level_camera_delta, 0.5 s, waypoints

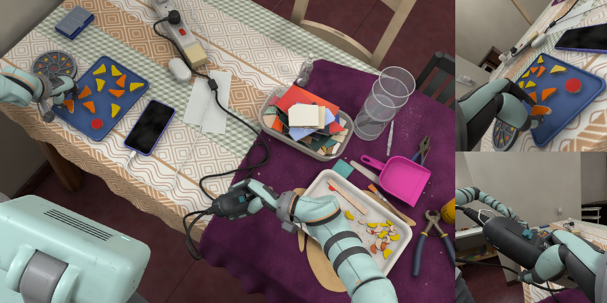R 64 1000 361, -83 51 -25, -38 -16 91, 13, tips 8 15 106, 16 45 102, 4 34 92. L -327 1109 666, 0 100 0, -57 0 -82, 10, tips 13 -23 104, 13 -55 105, 5 -37 57. Base. Camera 1155, 6 90 44, 100 -7 0

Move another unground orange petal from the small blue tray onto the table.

R500499500500500500488t502516499i501485493m501495495 L671501451500542500490t500496499i501504499m500500500 B500500500
